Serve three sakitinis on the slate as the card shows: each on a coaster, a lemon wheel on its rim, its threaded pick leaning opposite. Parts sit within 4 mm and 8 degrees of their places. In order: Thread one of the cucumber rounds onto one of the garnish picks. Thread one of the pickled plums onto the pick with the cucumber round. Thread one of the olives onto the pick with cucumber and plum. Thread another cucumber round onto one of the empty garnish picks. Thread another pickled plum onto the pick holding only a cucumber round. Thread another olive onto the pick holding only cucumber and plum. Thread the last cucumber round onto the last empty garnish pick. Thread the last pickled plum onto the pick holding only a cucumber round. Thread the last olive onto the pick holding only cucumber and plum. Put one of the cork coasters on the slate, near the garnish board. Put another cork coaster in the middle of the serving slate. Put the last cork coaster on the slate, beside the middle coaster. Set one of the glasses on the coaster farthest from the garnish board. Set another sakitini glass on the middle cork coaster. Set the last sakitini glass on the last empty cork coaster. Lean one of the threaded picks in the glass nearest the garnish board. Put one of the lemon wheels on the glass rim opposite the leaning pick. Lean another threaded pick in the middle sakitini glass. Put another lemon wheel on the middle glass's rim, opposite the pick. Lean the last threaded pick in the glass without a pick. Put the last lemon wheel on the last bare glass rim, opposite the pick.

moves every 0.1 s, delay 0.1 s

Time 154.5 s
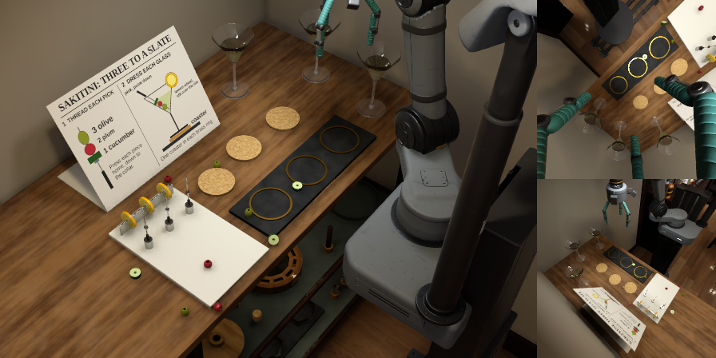C546 R538739601500600501437500422128e568674551

hold
R500503500
R500509500e500509500
R500517500e500518500
R500524500e500522500
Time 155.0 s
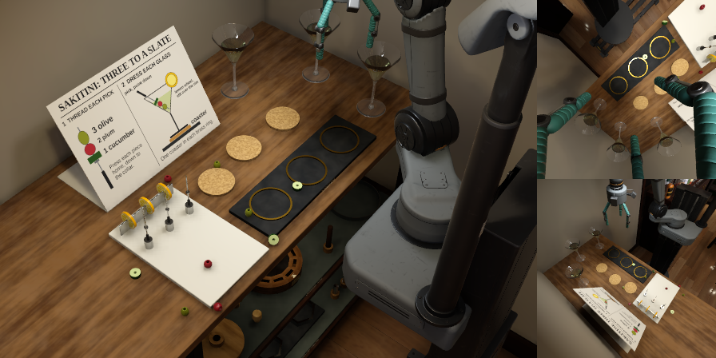C546 R538743601500600501437500422128e568677551

R500526500e501521499
R500523500e500521500
R500521500e500521500
R500521500e500521500
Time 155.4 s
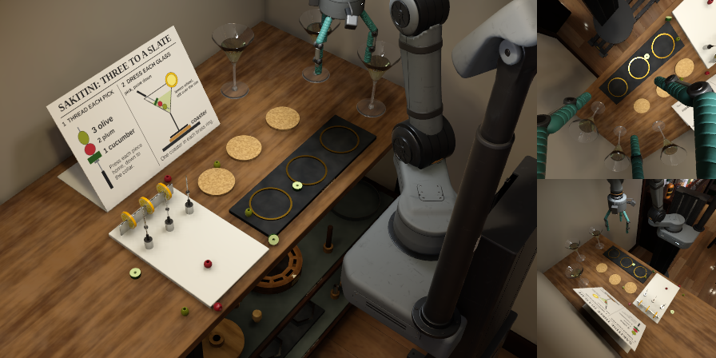C546 R538754601500600501437500422128e568687551

R500517500e500521500
R500508500e500515500
hold
hold
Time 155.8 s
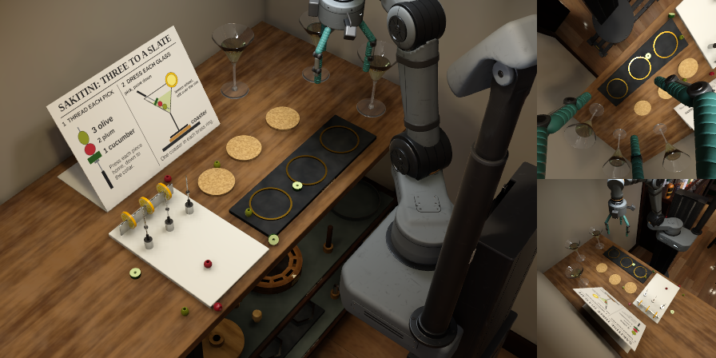C546 R538758601499600501437500422128e568693551

hold
hold
R495497489500500500460
R489492475500500500460
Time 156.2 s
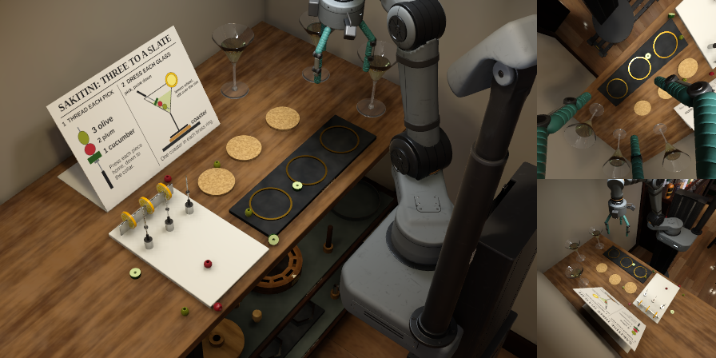C546 R537758600499600501437500422128e568692549

R482487462500500500460
R478485454500500500460
R476484451500500499460
R474485451499500499460
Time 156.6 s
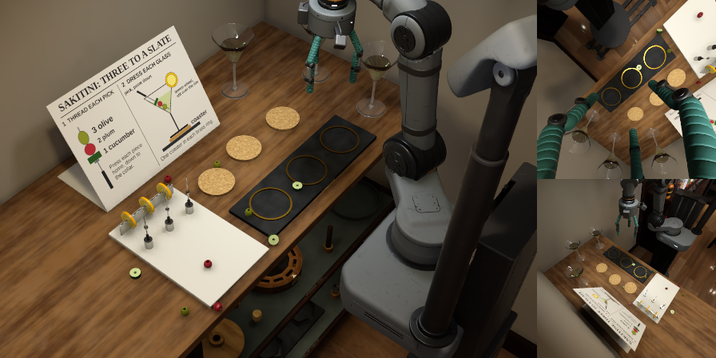C546 R529752581499600502437501422098e568690538

R471487453499500500460
R468489454499500500460
R465492455499500499460
R462494457499500499467
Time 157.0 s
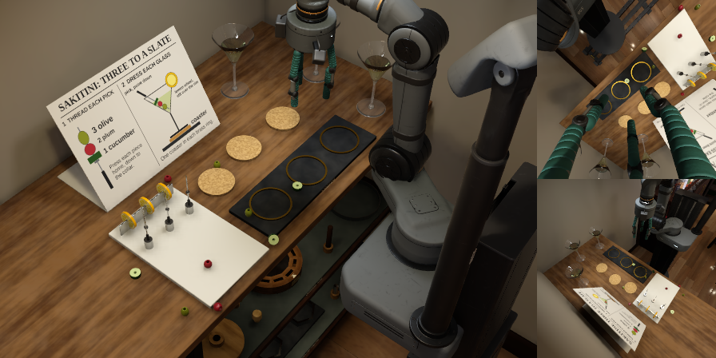C546 R515747562500600502437501422062e564689532

R458497460
R457499463
R456500464
R455500464
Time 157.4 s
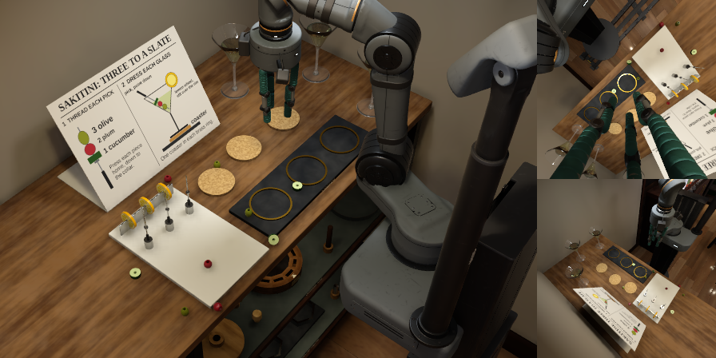C546 R497746545501600501437501422038e550690529

R455500463
R455501464
R456503465
R456506466
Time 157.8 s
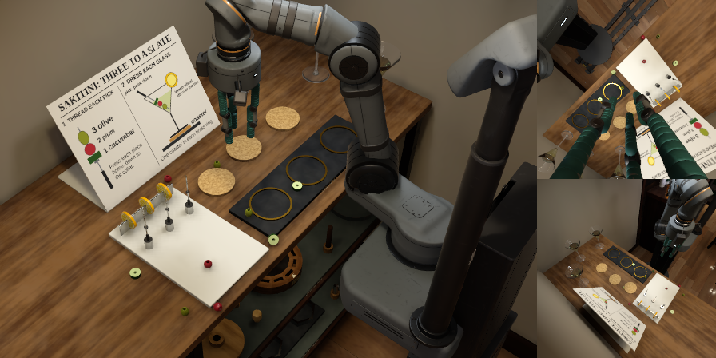C546 R477746529501600501437501422038e532692523

R456514469
R457523473
R460533479e470515494
R465541485
